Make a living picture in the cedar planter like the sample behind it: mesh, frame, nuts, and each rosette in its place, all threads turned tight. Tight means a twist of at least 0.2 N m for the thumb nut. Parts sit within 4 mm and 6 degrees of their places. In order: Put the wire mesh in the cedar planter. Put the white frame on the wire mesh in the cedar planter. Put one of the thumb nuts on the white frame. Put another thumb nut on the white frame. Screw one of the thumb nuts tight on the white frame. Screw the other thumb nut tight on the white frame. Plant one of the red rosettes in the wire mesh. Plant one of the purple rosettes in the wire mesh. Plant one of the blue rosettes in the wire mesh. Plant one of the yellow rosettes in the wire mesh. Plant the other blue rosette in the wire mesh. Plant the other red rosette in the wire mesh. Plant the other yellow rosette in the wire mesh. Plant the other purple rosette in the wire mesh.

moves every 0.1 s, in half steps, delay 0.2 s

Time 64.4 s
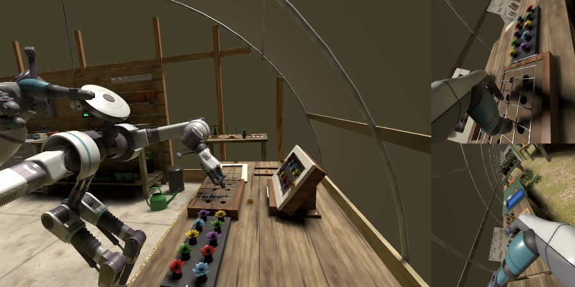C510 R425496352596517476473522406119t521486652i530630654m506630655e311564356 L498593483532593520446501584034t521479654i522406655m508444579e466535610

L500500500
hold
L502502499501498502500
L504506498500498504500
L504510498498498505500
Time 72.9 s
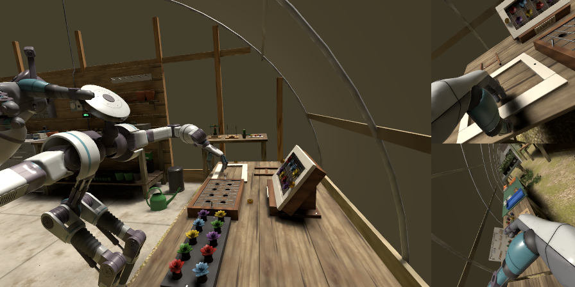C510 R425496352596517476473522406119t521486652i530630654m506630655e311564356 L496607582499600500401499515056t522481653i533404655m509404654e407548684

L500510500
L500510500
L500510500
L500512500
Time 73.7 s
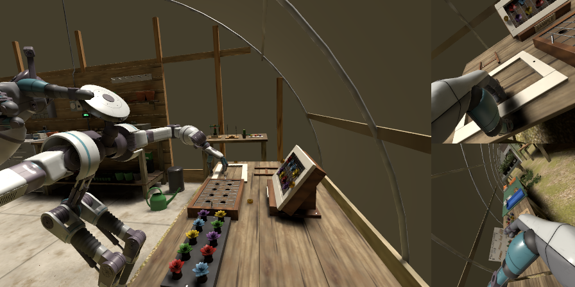C510 R425496352596517476473522406119t521486652i530630654m506630655e311564356 L495609582500600500401499514056t521480653i533404655m509404654e407549684

hold
hold
hold
Lt500497500i500503500m500503500
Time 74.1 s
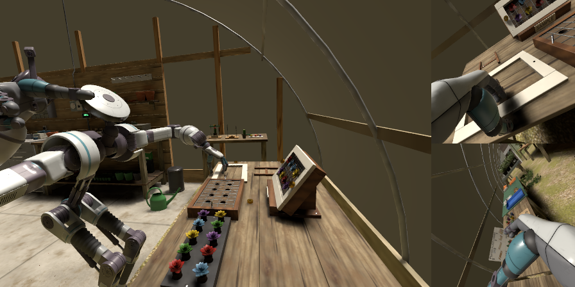C510 R425496352596517476473522406119t521486652i530630654m506630655e311564356 L496610582500600500401500515056t521481653i533404655m509404654e407549684

Lt500495500i500505500m500505500
Lt500495500
Lt500496500i500505500m500505500
Lt500496500i500505500m500505500
Li500505500m500505500
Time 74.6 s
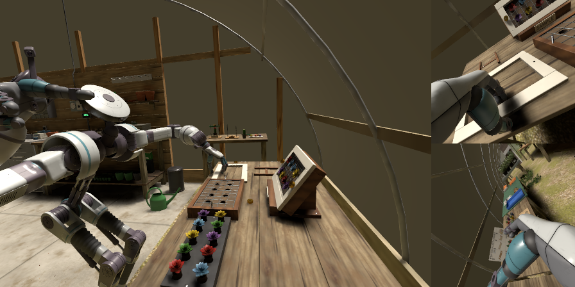C510 R425496352596517476473522406119t521486652i530630654m506630655e311564356 L496609582500600500401500515046t522476653i533409655m509409654e407549684

Lt500496500i500505500m500505500
Lt500496500i500505500m500505500
Lt500496500i500505500m500505500
Lt500496500i500505500m500499500
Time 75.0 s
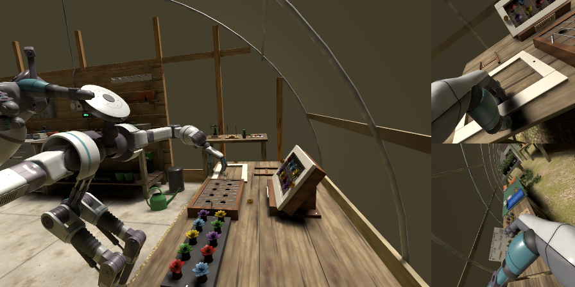C510 R425496352596517476473522406119t521486652i530630654m506630655e311564356 L496609582499600500401499515036t522472653i533415655m509415654e407549684

Lt500495500i500506500m500499500
Lt500496499i500502499m500503499
Lt501484496i499508497m499509497
Lt502473492i498513495m499514495
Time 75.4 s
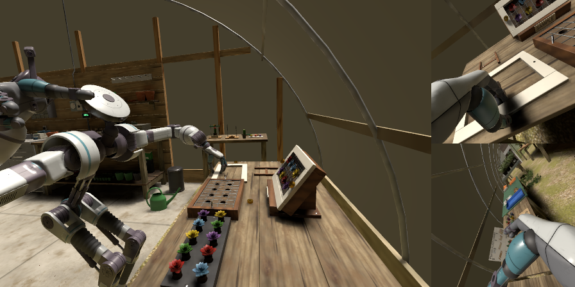C510 R425496352596517476473522406119t521486652i530630654m506630655e311564356 L496609582500600500401500514032t522470654i534418655m509416654e407549684

Lt503469490i498516495m499514495
Lm499514495
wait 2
Lm500514495
L500494500
L500480500
L500460500
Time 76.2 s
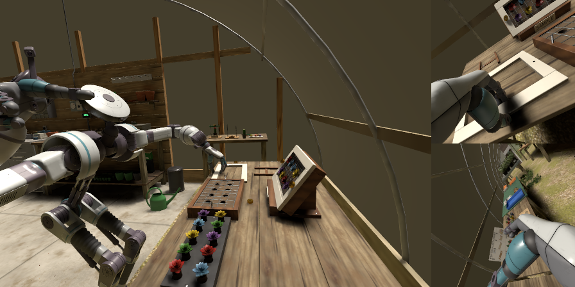C510 R425496352596517476473522406119t521486652i530630654m506630655e311564356 L496610582499600500401499515029t522468653i533419654m509418654e407549684

L500442500
L500428500
L498424501
L500430500
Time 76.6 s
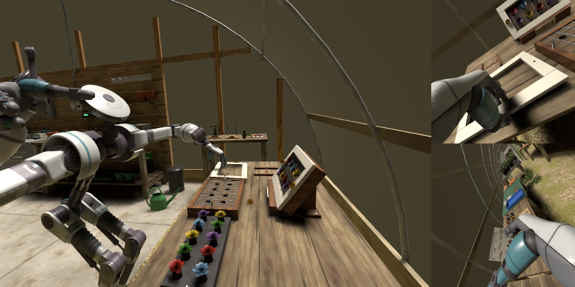C510 R425496352596517476473522406119t521486652i530630654m506630655e311564356 L496600582499600500401499514029t522467653i534418654m509418655e407547684

L500444500
L500460500
hold
Li498517495m499516494
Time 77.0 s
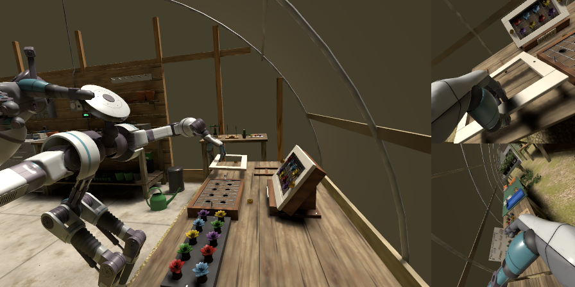C510 R425496352596517476473522406119t521486652i530630654m506630655e311564356 L496587582499600500401499515029t522467653i534418654m509418655e408545683

hold
L500498500501500497500
hold
hold
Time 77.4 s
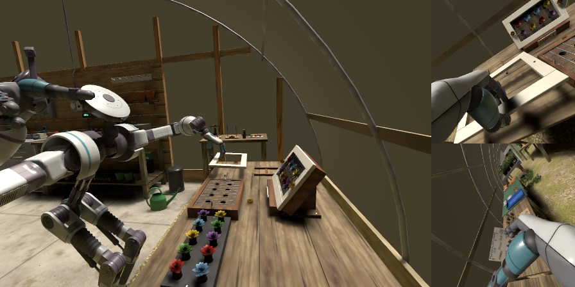C510 R425496352596517476473522406119t521486652i530630654m506630655e311564356 L496586582499600500401499514029t522467653i534418655m510418655e408545683

L499498489e505492497
L496496475e515488495
L489494447500502496500
L482494421
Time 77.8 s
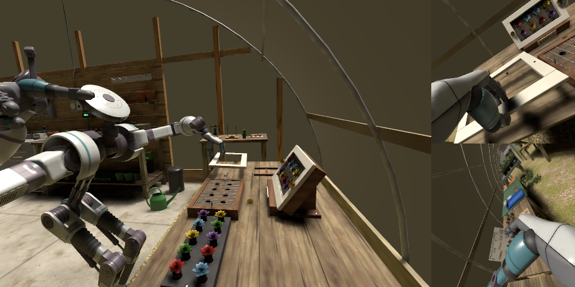C510 R425495352596517476473522406119t521486652i530630654m506630655e311564356 L495586580499600501401499514029t522467653i534418655m510418655e410543682

L481490402
L479490394501502497500e581482443
L478490390e584478432
L477488388500502496500e583476426
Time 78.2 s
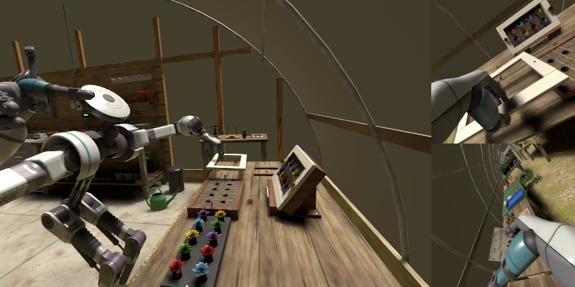C510 R425496352596517476473522406119t521486652i530630654m506630655e311564356 L492584563501600501401501515029t522467653i534418655m510418655e424541673

L477490388e583478420
L478488390499502498500e579476413
L478490390499502498500e576476407
L478488390500504496500e572476403
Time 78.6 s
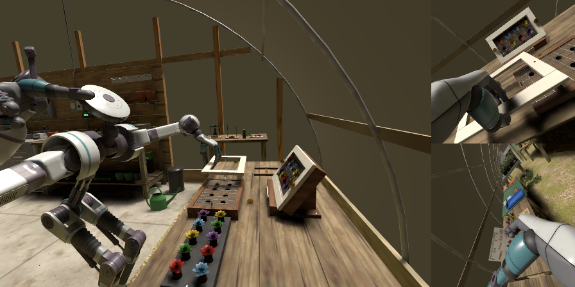C510 R425496352596517476472522406119t521486652i530630654m506630655e311563356 L487582539503600501401502516029t522467653i534418655m510418655e442536655

L477490388e568480396
L478488390500502496500t503472491m498517493e562480392
L478490390e555482389
L479490392498502496500e546480389
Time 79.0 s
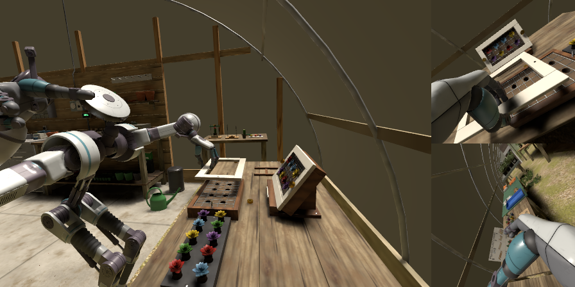C510 R425496352596517476472522406119t521486652i530630654m506630655e311563356 L482580516504600501402504518029t522467653i534418655m510418655e456531633

L479494398498502496500e538486395
L480500413e530492409
L487516444e520502438
L494526471
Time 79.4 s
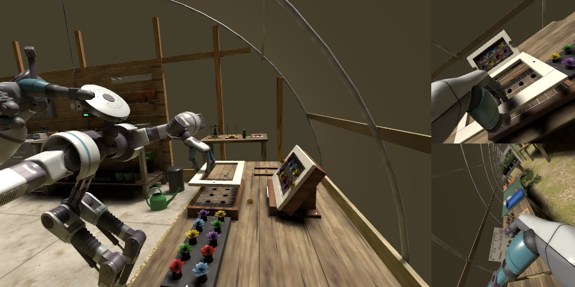C510 R425496352595517476472522406119t521486652i530630654m506630655e311564356 L478579493505600501402505519029t522467653i534418655m509418655e465528611

L498528492499502498500
L499522498
L500518500
L500518500
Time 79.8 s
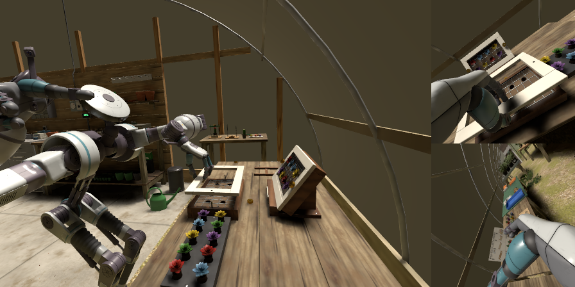C510 R425496352596517476473522406119t521486652i530630654m506630655e311564356 L477584487506600501402505520029t522467653i534418655m509418655e466531607

L500518500
L500514500
L500508500
hold
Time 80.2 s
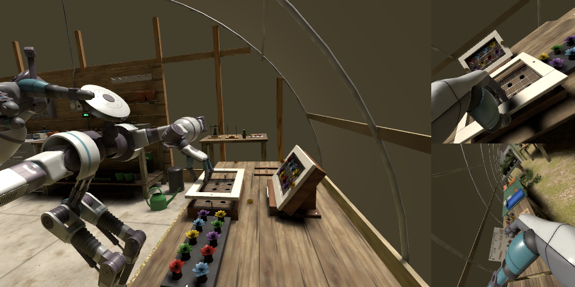C510 R425496352596517476473522406119t521486652i530630654m506630655e311564356 L477588487506600501402505520029t522467653i534418655m509418655e467533607

hold
hold
L498502501
L497506499
hold
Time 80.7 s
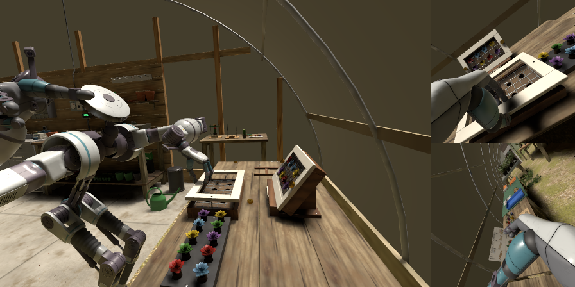C510 R425496352596517476473522406119t521486652i530630654m506630655e311564356 L477589487506600501402505520029t522467653i534418655m509418655e467534607

hold
hold
L500498500
L500498500501502497500
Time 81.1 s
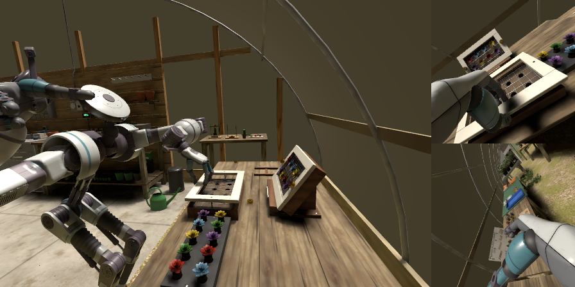C510 R425496352596517476473522406119t521486652i530630654m506630655e311564356 L476590487506600501402505520029t522467653i534418655m509418655e467534606

hold
L500500500499500498500
hold
L500498500499500498500
hold
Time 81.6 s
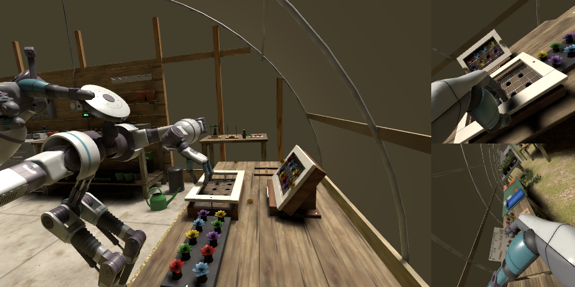C510 R425496352596517476473522406119t521486652i530630654m506630655e311564356 L476590487506600501402506521029t522467653i534418655m509418655e467534607

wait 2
L500500500
L500502500
L500506500e500498500
L500510500e500500500
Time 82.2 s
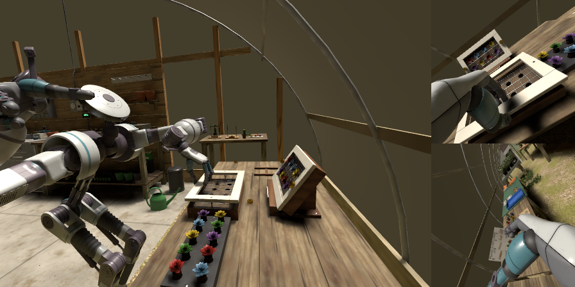C510 R425496352596517476473522406119t521486652i530630654m506630655e311564356 L477590487506600501402506521029t522467653i534418655m509418655e467535607

L499510498e501500502
L499510498
L500508500t502472492m499517492
L501510502
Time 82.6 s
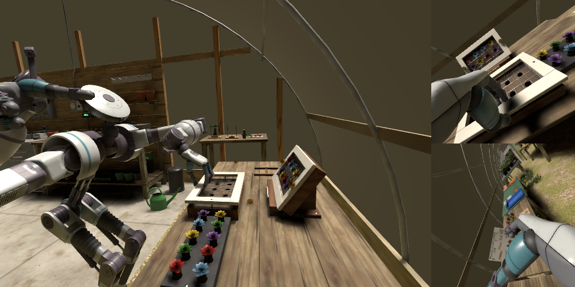C510 R425496352596517476473522406119t521486652i530630654m506630655e311564356 L477593487506600501402506521029t522467653i534418655m509418655e467535606

L500510500
L498508501
L498508501
L500508500
